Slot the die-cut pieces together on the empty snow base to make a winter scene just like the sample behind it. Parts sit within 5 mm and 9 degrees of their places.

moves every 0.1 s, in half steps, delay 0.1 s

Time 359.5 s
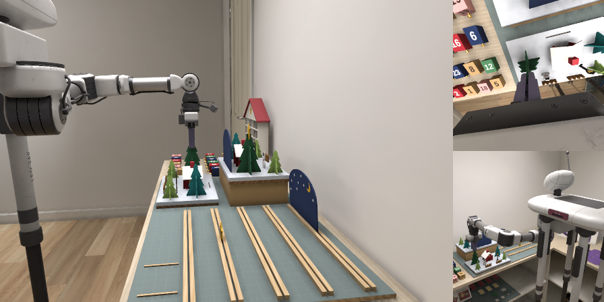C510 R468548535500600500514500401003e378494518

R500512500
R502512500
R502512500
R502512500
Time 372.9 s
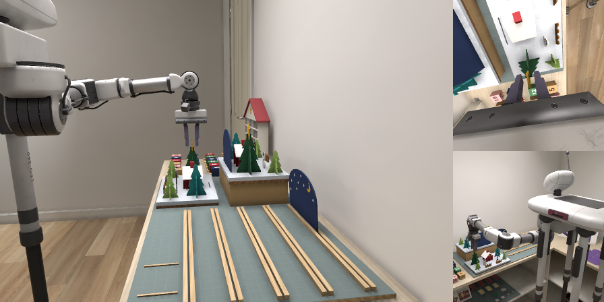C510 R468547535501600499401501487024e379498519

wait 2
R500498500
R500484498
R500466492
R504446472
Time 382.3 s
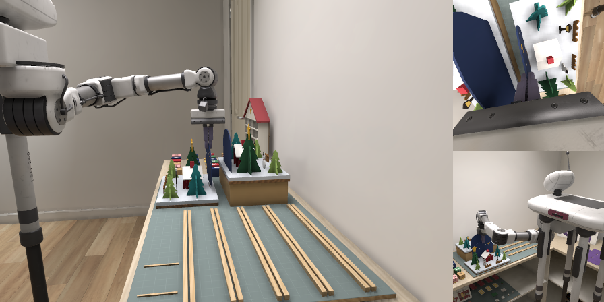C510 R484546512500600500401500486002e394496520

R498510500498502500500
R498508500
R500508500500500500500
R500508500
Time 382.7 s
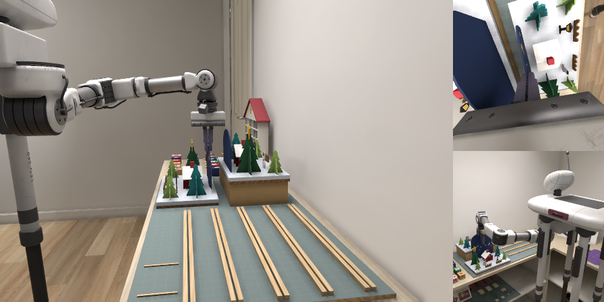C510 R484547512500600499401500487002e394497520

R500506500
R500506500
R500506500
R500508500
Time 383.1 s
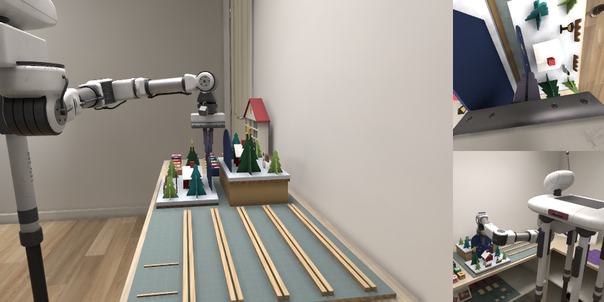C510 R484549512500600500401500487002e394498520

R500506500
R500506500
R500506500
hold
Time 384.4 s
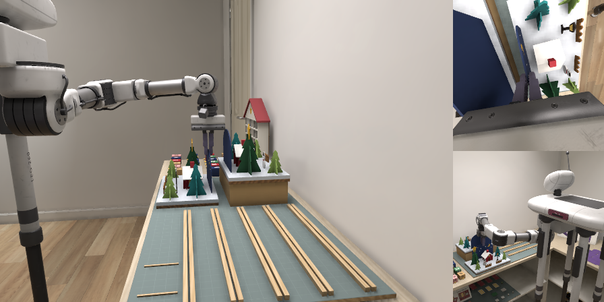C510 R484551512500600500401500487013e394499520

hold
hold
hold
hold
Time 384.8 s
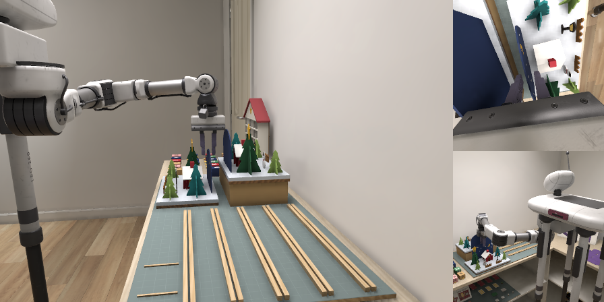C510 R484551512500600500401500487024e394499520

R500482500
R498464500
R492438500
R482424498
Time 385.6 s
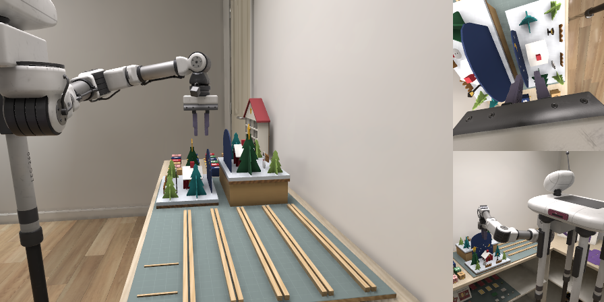C510 R476533511500600500401500487024e387490518

R436490491e434468483
R452496492e452488488
R474500496e476500494
Re492500498
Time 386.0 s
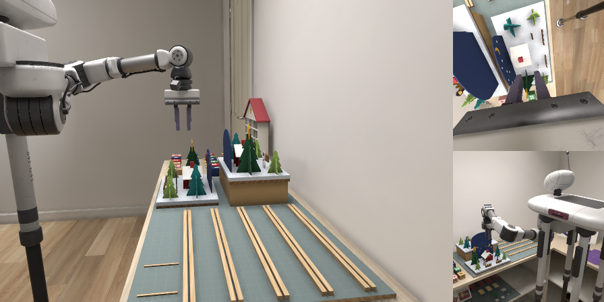C510 R464529509500600500401500487024e374485515

hold
hold
hold
hold
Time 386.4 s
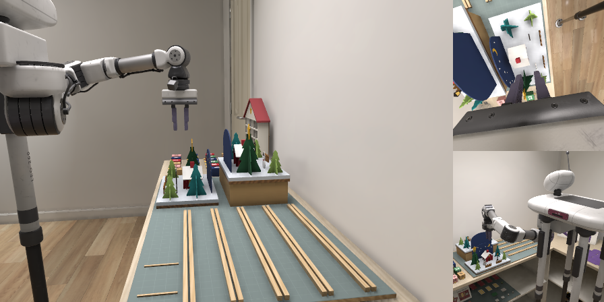C510 R462529509500600500401500487024e372485515

hold
hold
hold
hold
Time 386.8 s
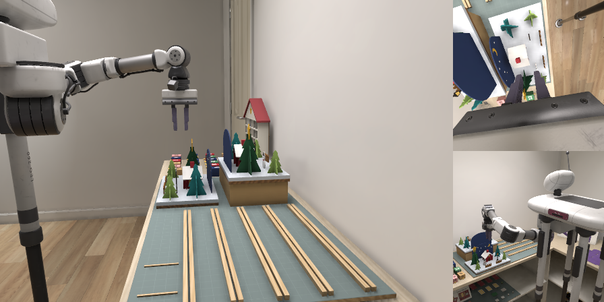C510 R462529509500600500401500487024e373485515

hold
hold
hold
hold
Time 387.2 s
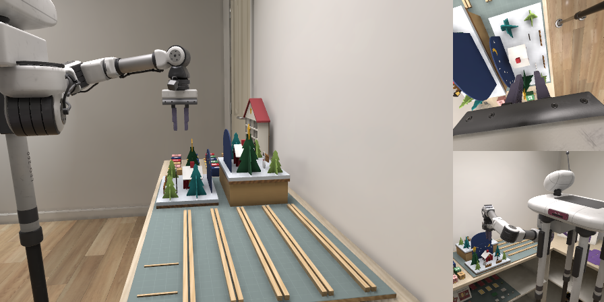C510 R462529509500600500401500487024e373485515

hold
hold
hold
hold
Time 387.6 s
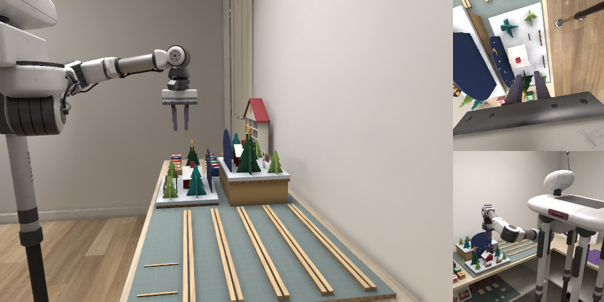C510 R462529509500600500401500487024e373485515

done
